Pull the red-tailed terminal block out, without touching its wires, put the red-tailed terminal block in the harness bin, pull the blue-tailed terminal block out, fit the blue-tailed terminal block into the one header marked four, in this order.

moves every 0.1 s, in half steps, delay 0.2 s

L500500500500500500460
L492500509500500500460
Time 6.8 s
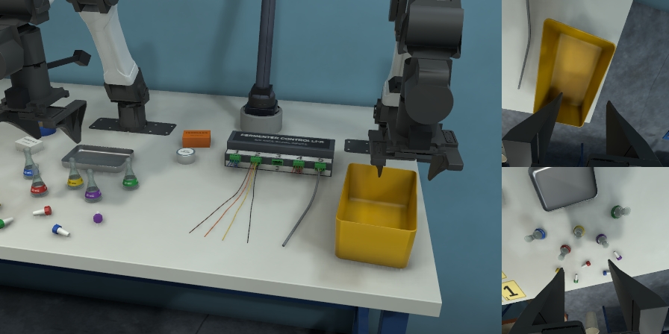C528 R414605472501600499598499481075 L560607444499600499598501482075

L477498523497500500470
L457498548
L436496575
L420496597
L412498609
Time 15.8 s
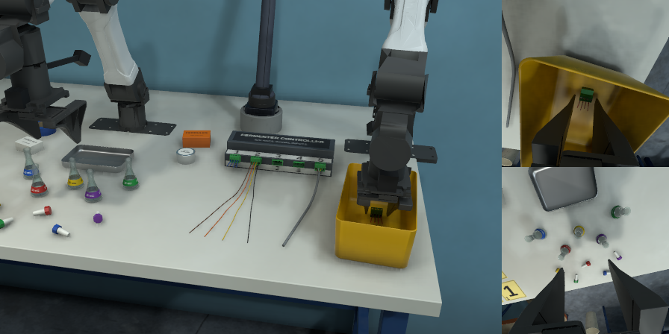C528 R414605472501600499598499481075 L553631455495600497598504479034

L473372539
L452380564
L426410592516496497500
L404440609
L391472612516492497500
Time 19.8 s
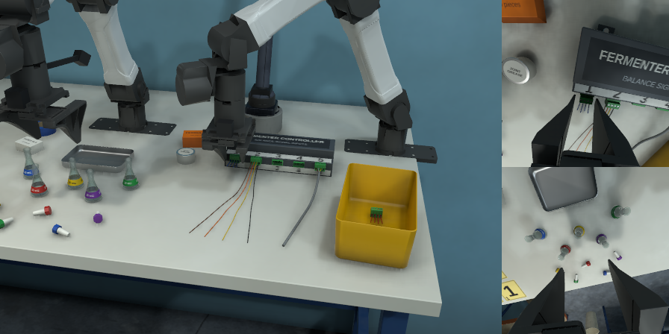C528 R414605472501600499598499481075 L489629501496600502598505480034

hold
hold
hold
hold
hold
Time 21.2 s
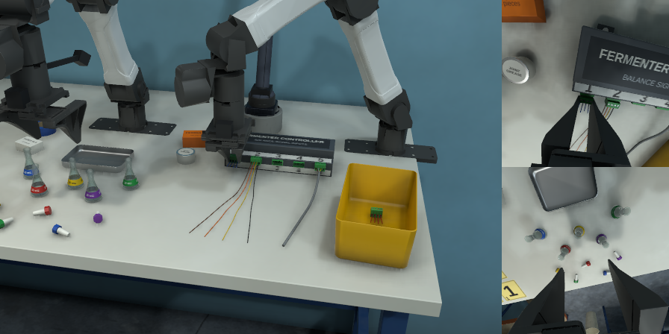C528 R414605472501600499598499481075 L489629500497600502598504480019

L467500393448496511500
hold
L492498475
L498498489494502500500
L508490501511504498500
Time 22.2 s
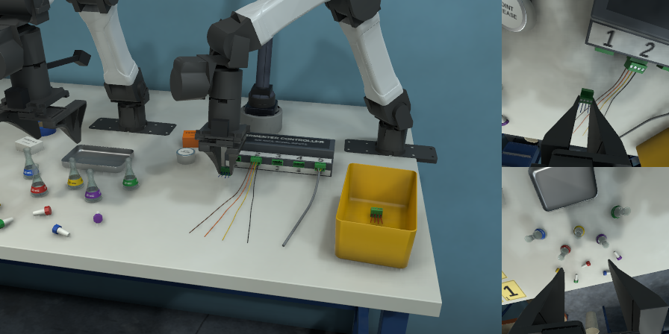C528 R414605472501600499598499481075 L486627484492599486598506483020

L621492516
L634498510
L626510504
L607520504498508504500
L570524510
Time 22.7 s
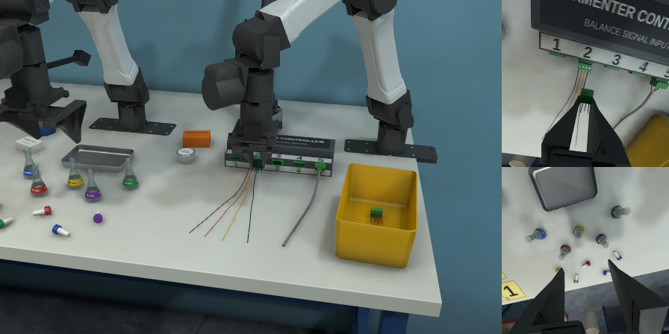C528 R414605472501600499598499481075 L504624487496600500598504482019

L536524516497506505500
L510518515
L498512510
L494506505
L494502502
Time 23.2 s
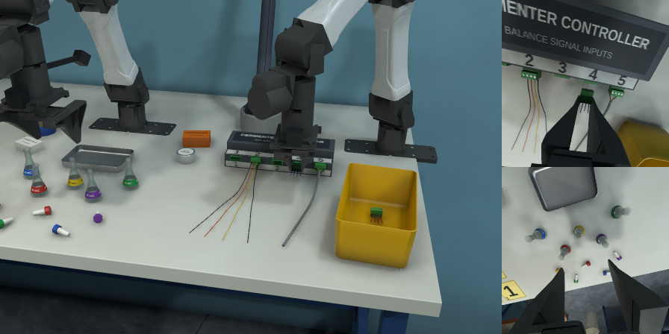C528 R414605472501600499598499481075 L520628490497600501598503480019

L496500501498500504500
L496498501
hold
hold
hold
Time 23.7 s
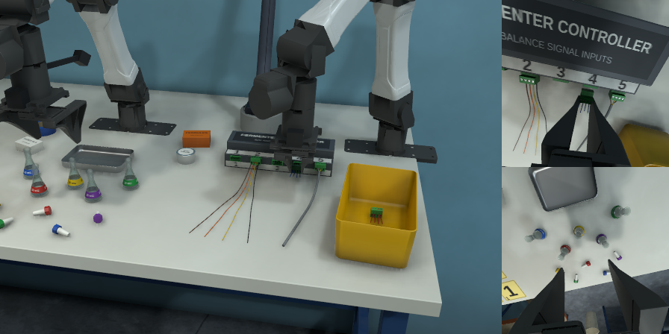C528 R414605472501600499598499481075 L520629491495600500598505479019

L500498503500502503500
L504498507498504501500
L504498510498502501500
L501498510
L501498510501498502500
L501498510503498500500
L505498517506498500500
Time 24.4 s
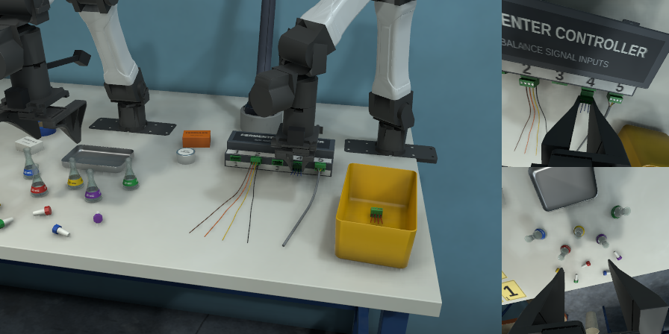C528 R414605472501600499598499481075 L520629492495600500598505478019

L510496526509498498500
L513496533513498497500
L515494538516498494500
hold
L515494535
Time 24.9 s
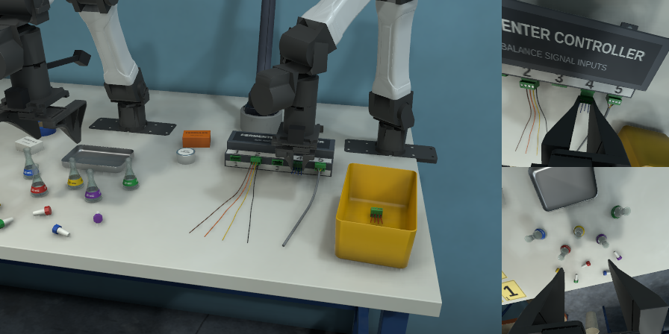C528 R414605472501600499598499481075 L521629494495600500597505478019

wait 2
L525492550526496490500
L535488567538496485500
L547480592547496480500
L558470614557498477500
L567462633564498473500
L576454647570496470500
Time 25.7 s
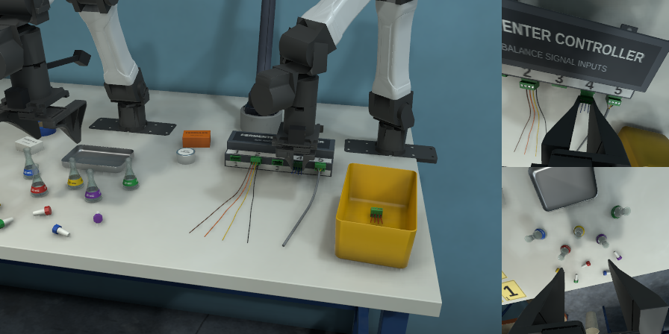C528 R414605472501600499598499481075 L521629494495600502598505479019

L578452652574496469500
hold
L566462620560498474500
L548474588544498480500
L532484557529498488500
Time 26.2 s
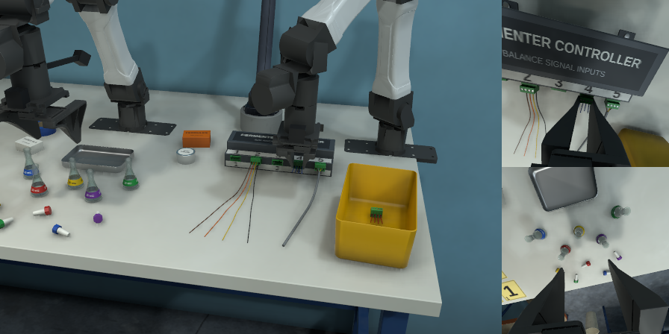C528 R414605472501600499598499481075 L521629496496600503598505479019

L517492528513498494500
L499498498500498500500
L485500474487498506500
L481502466484498506500
L481502469484498506500
L488500484490498504500
L494498500498500501500
L496498501501498502500
hold
hold
L496498501500498500515
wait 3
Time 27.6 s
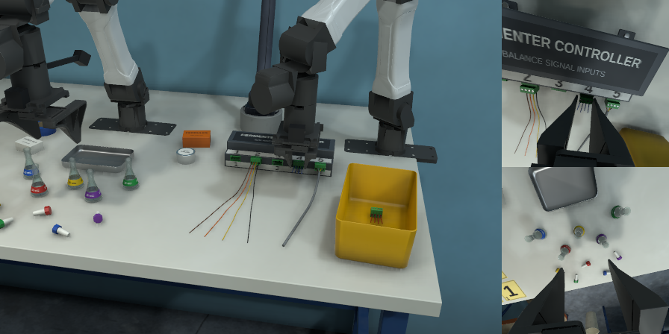C528 R414605472501600499598499481075 L521629495495600500598505479034

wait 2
L502478496500500500500
L503454492
L502424490
L506406492502502499500
L511410498
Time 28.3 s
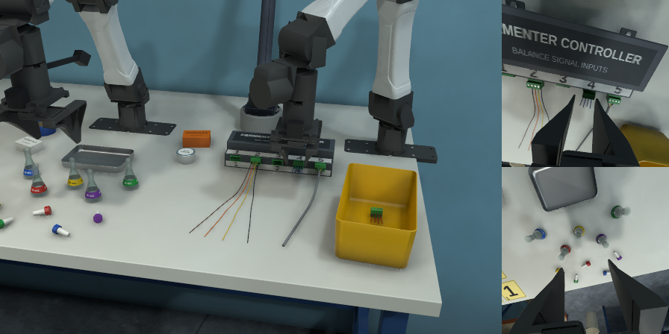C528 R414605472501600499598499481075 L520625493494600499598506480034

L518428503506504492500
L521454508
L519472510
hold
hold
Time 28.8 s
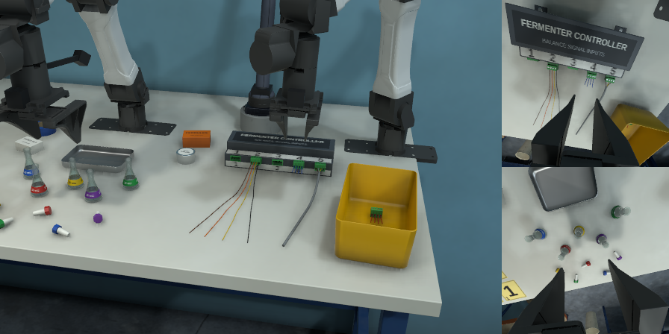C528 R414605472501600499598499481075 L519611491493600498598506479034

hold
hold
hold
hold
hold
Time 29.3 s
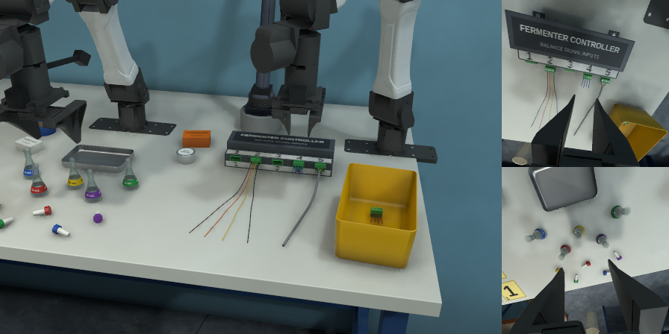C528 R414605472501600499598499481075 L520610492495600500598505479034

hold
hold
hold
hold
hold
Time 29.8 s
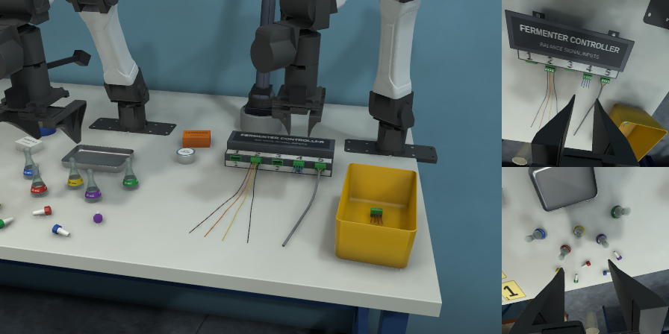C528 R414605472501600499598499481075 L520610492495600500598505479034

done
